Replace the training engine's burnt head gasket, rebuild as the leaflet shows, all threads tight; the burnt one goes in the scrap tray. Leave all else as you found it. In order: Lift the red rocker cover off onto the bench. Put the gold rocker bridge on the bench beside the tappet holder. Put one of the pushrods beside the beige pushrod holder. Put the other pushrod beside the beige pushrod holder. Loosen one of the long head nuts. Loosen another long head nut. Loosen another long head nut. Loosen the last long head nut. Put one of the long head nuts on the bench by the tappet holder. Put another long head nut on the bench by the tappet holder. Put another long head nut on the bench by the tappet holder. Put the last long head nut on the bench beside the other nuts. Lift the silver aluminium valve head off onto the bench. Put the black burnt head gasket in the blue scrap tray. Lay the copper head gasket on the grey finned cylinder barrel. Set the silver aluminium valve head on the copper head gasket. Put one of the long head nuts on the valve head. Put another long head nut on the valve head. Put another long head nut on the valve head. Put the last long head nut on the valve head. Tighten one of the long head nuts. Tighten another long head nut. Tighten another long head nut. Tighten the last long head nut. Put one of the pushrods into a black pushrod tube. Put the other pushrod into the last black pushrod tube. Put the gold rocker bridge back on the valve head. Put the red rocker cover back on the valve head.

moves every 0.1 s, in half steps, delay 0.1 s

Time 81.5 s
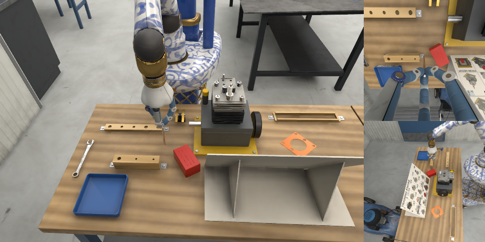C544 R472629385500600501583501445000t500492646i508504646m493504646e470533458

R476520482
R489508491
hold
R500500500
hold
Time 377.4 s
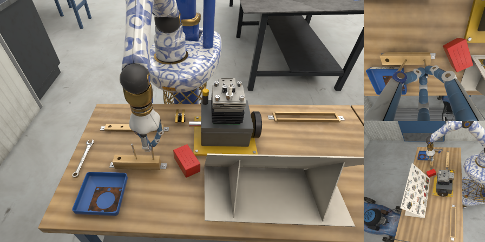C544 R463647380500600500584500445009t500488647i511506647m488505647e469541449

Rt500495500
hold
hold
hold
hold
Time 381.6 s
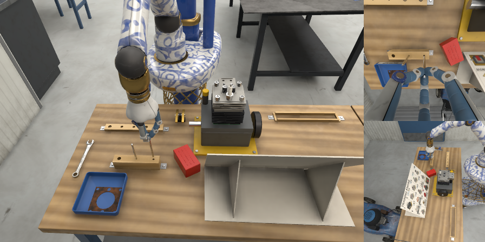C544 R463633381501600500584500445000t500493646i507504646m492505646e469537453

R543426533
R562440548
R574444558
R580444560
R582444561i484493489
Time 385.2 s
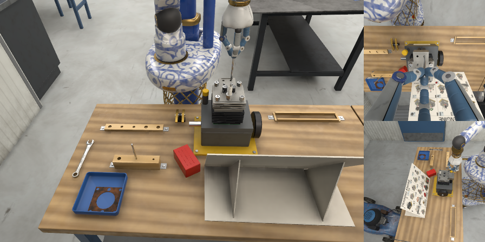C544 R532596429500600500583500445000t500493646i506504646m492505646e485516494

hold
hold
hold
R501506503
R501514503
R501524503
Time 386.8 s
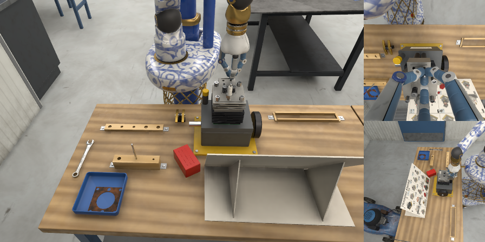C544 R532617430500600501583500445000t500493646i506504646m492505646e488518487

hold
hold
Rt500506497i492496496m509496495
Rt500501500i499500500m501500500
Rt500499500i501500500m499500500
Rt500498500i501501500m499500500
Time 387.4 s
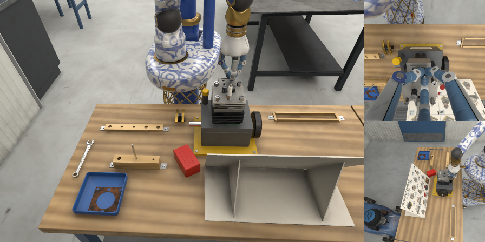C544 R532618430500600500583500445002t500492647i507505647m490506647e488518487

Rt500498499i501501499m499501499
Rt500497499i502501499m498501499
Ri502501499m497502499
Rt500497500i502501500m498501500
Ri502501501m500500501
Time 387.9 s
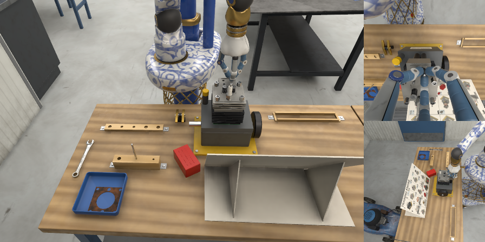C544 R532618430500600500583500445008t500489646i509506646m488507646e488518487

Rt500498501
hold
Ri501500500
hold
R500494500
R499484502
R496468499
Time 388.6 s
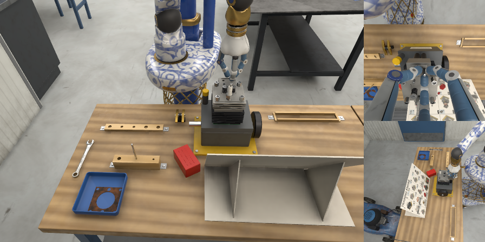C544 R532617430500600500583500445011t500486647i512507646m488507647e488518487

R491454496
R477460487t500497500i503502500m497502500
R459482475
R436504463
R419518452
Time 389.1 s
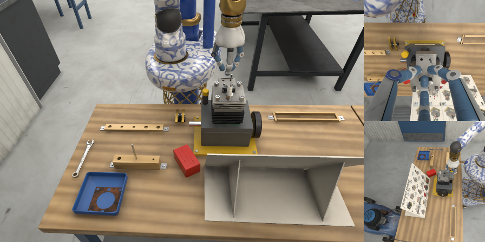C544 R526609426501600500583500445016t500484647i514508646m486508647e486517490

R408526447499500502500
R405530447
R405534447
R406538446
R406540446
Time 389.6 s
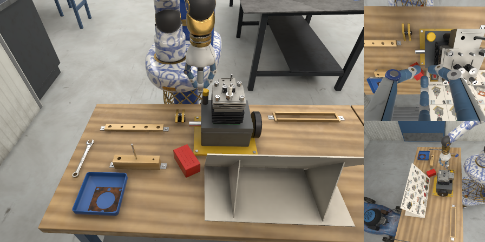C544 R500618411500600501584500445018t500483647i515509646m485509647e481519481

R405540447
R407540449
R408540447497500501500e480524451
R408542447
R408542447
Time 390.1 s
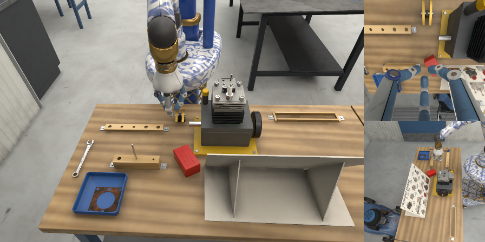C544 R476629397500600501584500445018t500483647i515509646m485509647e475526468

R407540449
R407540449
R413538450
R424534455
R444526465
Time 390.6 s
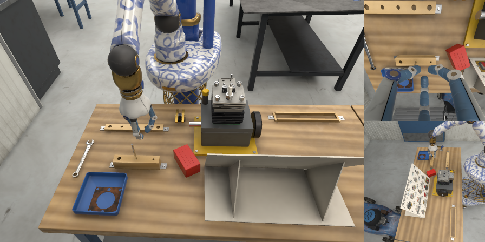C544 R454638386500600501584500445018t500483647i515509646m485509647e467534456

R462516478
R480508487
hold
hold
hold
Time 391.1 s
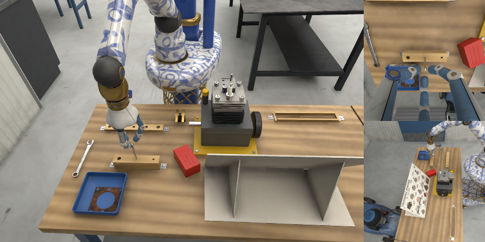C544 R447642381500600500584500445018t500483647i515509646m485509647e462540451

hold
R500506500
R500512500
R500520500
R502524501
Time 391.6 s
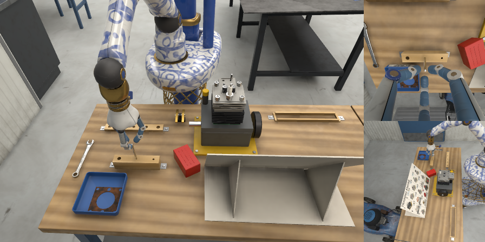C544 R447643381500600500584500445018t500483647i515509646m485509647e462540451

R502522501
R502516501498500499500
hold
hold
hold
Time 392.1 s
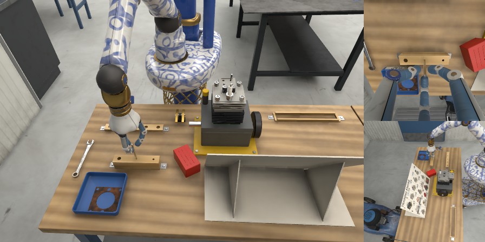C544 R448647381500600500584500445018t500483647i515509646m485509647e462542449

Rt500505500i496497500m505497500
hold
Rt500505500i496497500m505497499
Rt500505500i496497500m506496499
Rt500505500i496498500
Rt500505500i495498500m504497500
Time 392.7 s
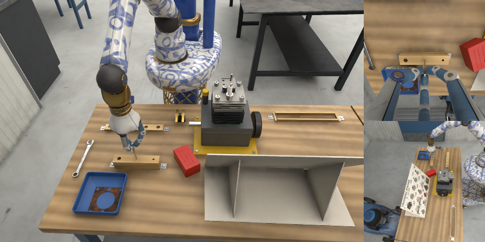C544 R448647381500600500584500445005t500490647i510505647m492505647e462542450

Rt500503498i496498498m503498498
Rt500507496i490494494m510495494
Rt500511493i485491489m515491489
Rt500513493i484491489m516491489
R500500500t500512493
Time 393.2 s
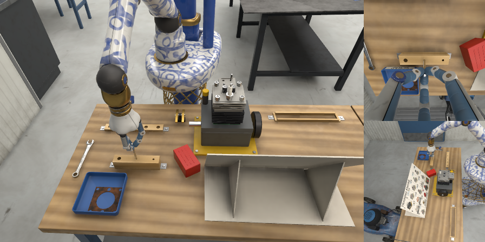C544 R448647381500600500584500445001t500492646i508504646m493503646e462542450

hold
hold
R500488500
R500474500
R500452500
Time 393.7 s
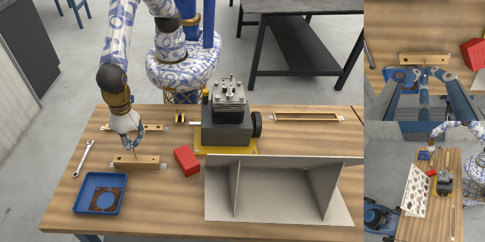C544 R448646381500600499584500445000t500492646i508505646m493503646e462542450

R500432500
R503414502
R510410507
R530424520
R551440531
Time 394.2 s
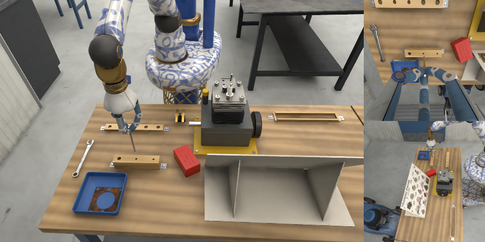C544 R449627382500600499584499445000t500492646i508505646m493503646e463535456

R571450544m516493490
R581454551
R585454556
R588454555503500499500
R588454555
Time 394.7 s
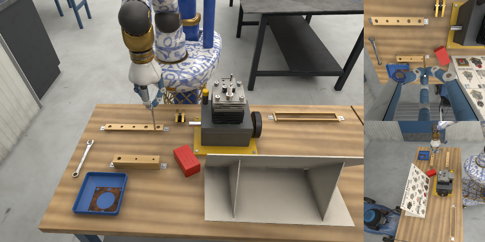C544 R468614395500600499583499445000t500493646i508505646m493504646e472524470

R588456555
R588454555
R588454555
R586454554
R588456555
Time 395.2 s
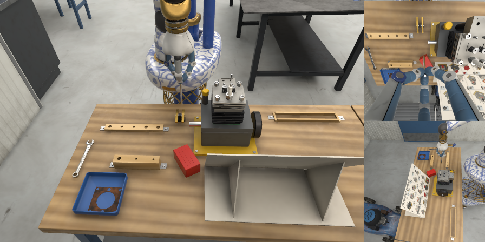C544 R491602409500600499583499445000t500493646i508505646m493504646e478518486

R588456555
R588456555
R590462556503498499500
R590472556
R582486549t500511494i484490489
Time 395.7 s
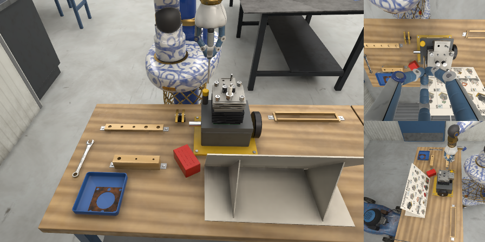C544 R514591424500600499584500445000t500493646i508505646m493504646e482515497

R570498543
R550504530
R530504520
R513502509
hold
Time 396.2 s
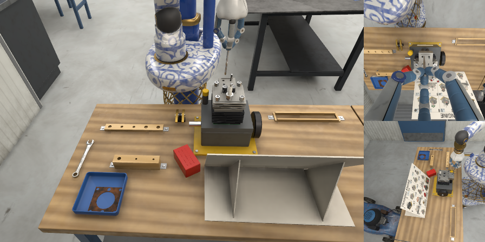C544 R528591432500600500584500445000t500492646i508504646m493504646e483515499

R500500500
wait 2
R498502496
R494506494
R494508494
R494510494
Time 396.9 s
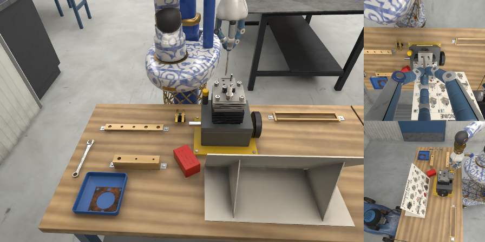C544 R528592432500600500584500445000t500492646i508504646m493504646e483515499

R494510494
R494508494
R494508494
R496508495
R497510498
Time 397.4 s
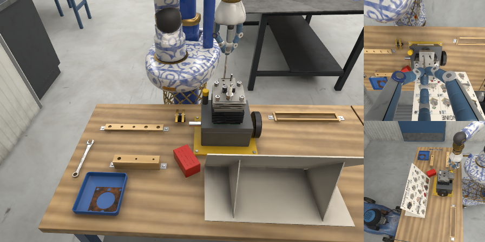C544 R526594430500600500584500446000t500492646i508504646m493504646e483515498

R498508499
R500508500
R500508500
R500508500
hold
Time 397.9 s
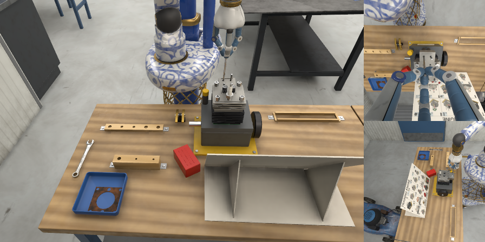C544 R526597430500600500584500446000t500492646i508504646m493504646e484515497

hold
hold
R499508502
R497516501
R497524501
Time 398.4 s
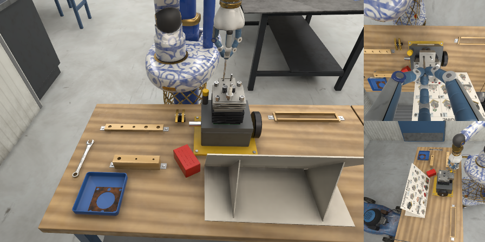C544 R526598430500600500584500446000t500492646i508504646m493504646e484516497

R498528499
R499538502m516493489
R499546502
R500550500
R500548500
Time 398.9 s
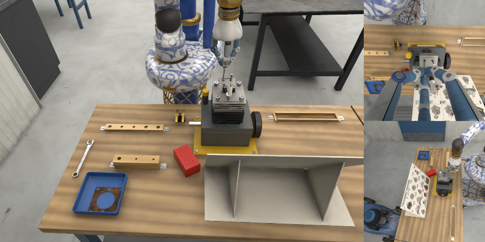C544 R525607430500600500584500446000t500492646i508504646m494504646e484516494

R500544500
R500534500
R500524500
R500514500
R500506500
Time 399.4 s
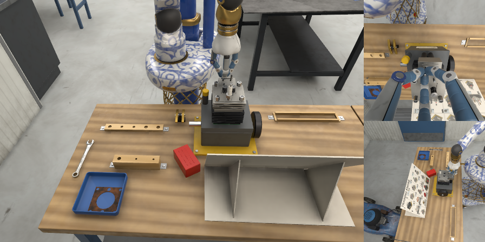C544 R526617430500600500584500446000t500492646i508504646m494504646e485517490

hold
Rt500510494i483491488m516494490
hold
Rt500508496i487493492m512495493
Rt500503499i495498498m504498498
Rt500499500i501500500m499500500
Ri501501500
Rt500498500i501501500m499501500
Rt500498500i502501500m498501500
Rt500497500i502501500m497502500
hold
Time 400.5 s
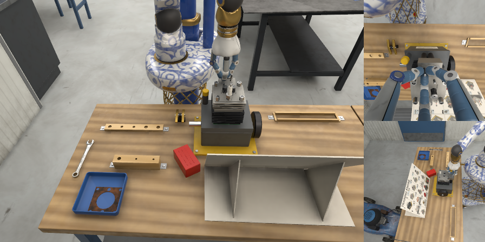C544 R526618430500600500584500446006t500490646i511506647m491505646e485517490

Rt500498500
Rm499501500
Rt500499500m499500500
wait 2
R500490500
R499478502500502500500
R494462501500504500500
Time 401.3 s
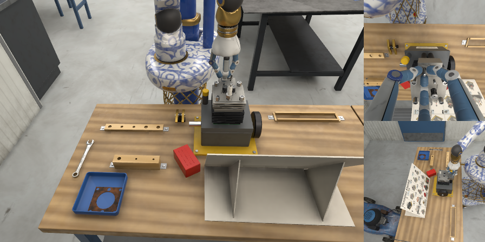C544 R526617430500600500584500445011t500486646i512507647m488507646e485517491

R487454501500508500500t500497500i502502500m497502500
R475466502500518500500t500491500i507505500m492505500
R462486504500530500500t500486500i512507500m488507500
R453504505502536501500t500483500i515509500m485509500
R449514505501538503500
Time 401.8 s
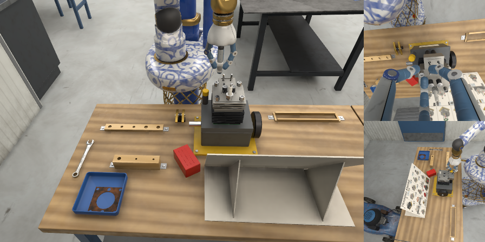C544 R521609430501600500576499435026t500478646i518510647m482510646e483516496

R449522505499538502500i507504500
R449528505500538500500
R449534505500538500500
R451540506502538501500
R451544506502538501500
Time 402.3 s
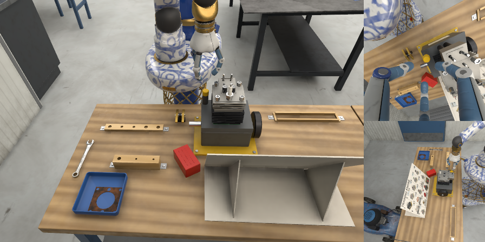C544 R506617432500600500546500411051t500466646i529517647m471517646e481515499

R451548506500536500500
R451550506499536502500
R455548506499534502500
R465542503500526500500
R475536502500518500500
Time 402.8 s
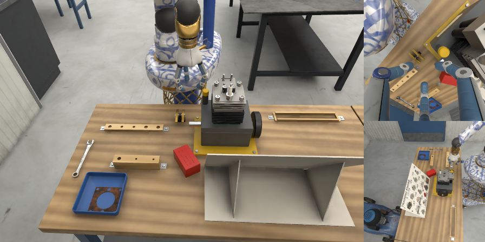C544 R494629433500600500516500401051t500466646i529517647m471517646e480516495

R480544501499514502500
R480556501499514502500
R479576503500516500500
R479590503498516499500
R482588502498514499500
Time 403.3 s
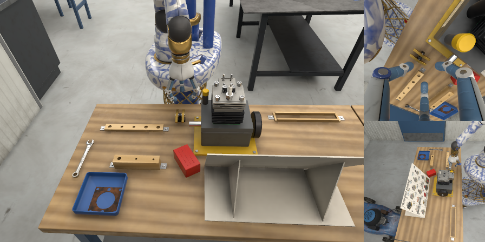C544 R489642434500600500503500400051t500466646i529517647m471517646e479518486

R486576503500512500500
R491554503500508500500
R493534500
R497514501497502501500
hold
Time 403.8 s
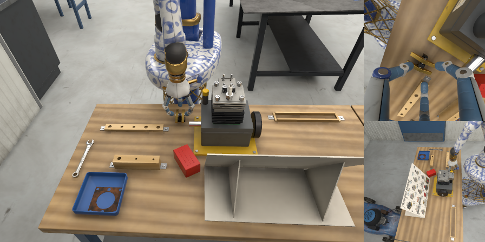C544 R485660434500600501494501400051t500466646i529517647m471517646e479524470

R500500500
hold
Rt500501500i499499500m501499500
R500504500t500504499i494496498m505497499
R502512501t500501500i499499500m501499500
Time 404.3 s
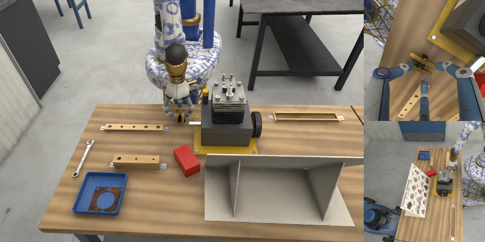C544 R485660434499600500494500400051t500466646i529517647m471517646e480524470

R502522501501500498500t500505499i493496498m506496499
R502528501t500499501i502501501m498501501
R499524502500498500500
R500518500500498500500
Rt500499500
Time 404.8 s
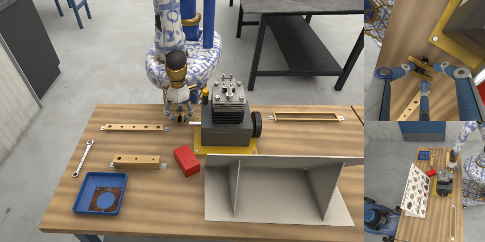C544 R485666434500600500494500400047t500468647i527515647m473516646e480528464

Ri501501500
R500500500
Rt500505500i495498500m504498500
Ri495497500
Rt500505500m505497500
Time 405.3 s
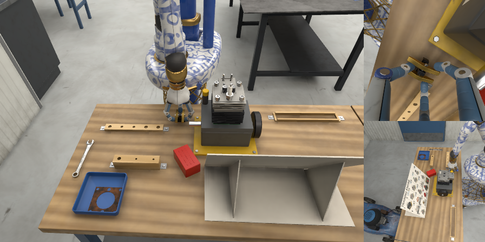C544 R486667434500600500495500400044t500470647i526515647m473515647e480528463

Rt500501500i499499500m501499500
Rt500506497i491495496m509495496
Rt500512495i483490492m517491492
Rt500516493i478488488m522488489
Rt500513495i479490490
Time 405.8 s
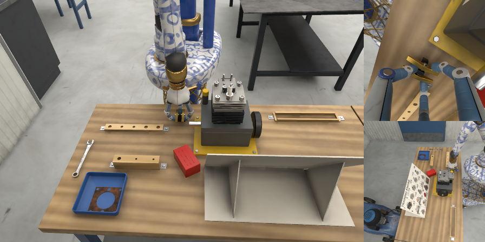C544 R486667434500600500495500400034t500477645i523511646m476512645e480528463

Rt500512495
Ri479491490
Rm521491490
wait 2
R500488500
R500472500
R506450499
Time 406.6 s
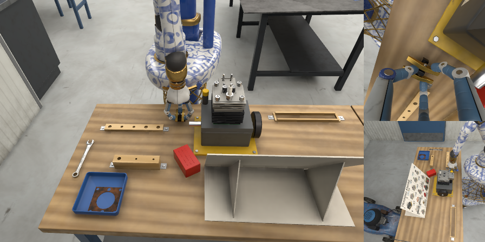C544 R486666434500600500495500400033t500478644i523511645m477511645e480528464

R512430496
R522410493
R525402490
R524414492i478492490m521492490
R522432493
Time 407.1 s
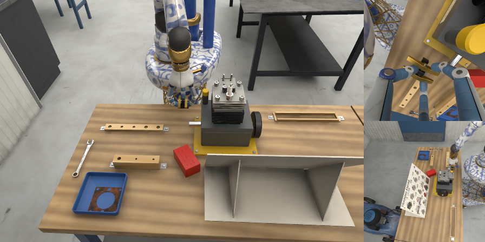C544 R490645433500600500494500400033t500478644i523511645m477511645e480519481

R519448493
R516454494
R523444491
R531426489
R543412485m522493490
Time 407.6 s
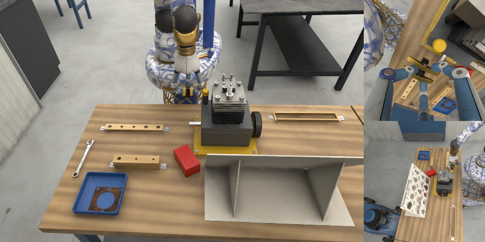C544 R496630431500600500494500400033t500478644i523511645m477511645e480516491

R549408484
R547418483
R544434484
R535454487
R532468488
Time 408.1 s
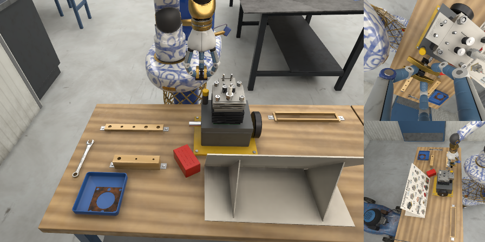C544 R507610427500600500494500400033t500479644i523511645m477512645e481515498

R546476485
R562482478
R572494473
R571506475
R554512483i477493490m522493490
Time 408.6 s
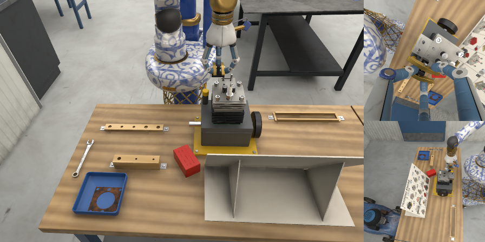C544 R522605422500600501494500400033t500479644i523511645m477512645e484517491

R533512490
R513508494
R504502498
hold
hold
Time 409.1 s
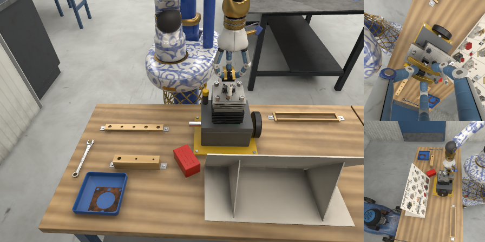C544 R528608420500600500494500400032t500479644i523512646m477512645e487519485

hold
R498504499501500498500
R498508499t500509496m523494490
R498510499503500499500
R500510500501500498500
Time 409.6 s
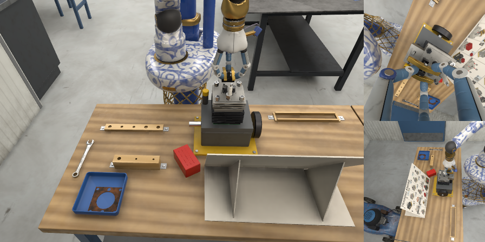C544 R528609420501600501494501400033t500479644i523512646m477512645e487519485

R500512500
R500512500i476493489
R500510500
R500510500
R499510502
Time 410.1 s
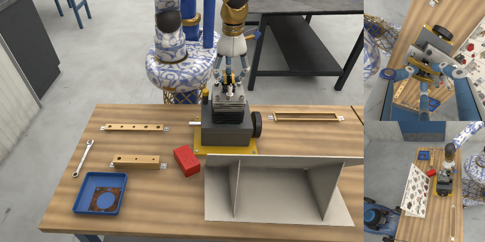C544 R528612420501600501494501400033t500479644i523512646m477512646e487519483

R499510502
R500506500
R498502499
hold
Rm523493489
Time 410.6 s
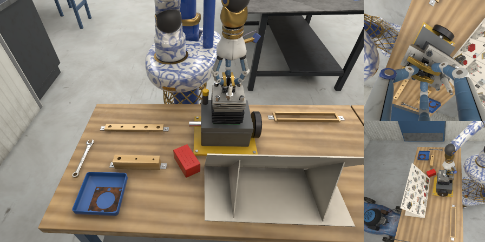C544 R528614420501600501494501400033t500479644i523512646m477512646e487519483

R500500500t500507497i481492491m519492491
Rt500503499i491498497m509498497
Rt500499500i500501500m500501500
Rt500499500i501501500m499501500
Rt500498500i501501500m499501500
Rt500498500i501501500m499501500
